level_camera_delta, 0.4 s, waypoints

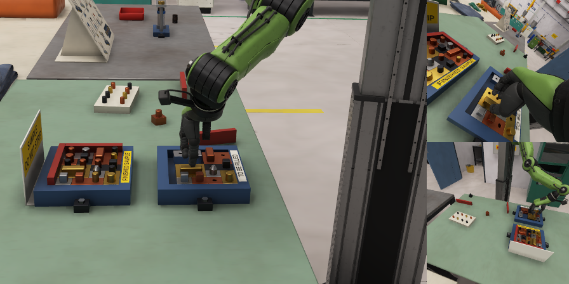R -24 484 1063, -2 100 1, -15 -2 99, 20, tips 16 28 124, 26 63 125, 7 63 124, -10 43 56. Base. Camera 558, 1 39 92, 100 -4 0

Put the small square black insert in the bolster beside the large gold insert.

R500490502500496500499t499501500i500501500m499500501r500497508 B500500500
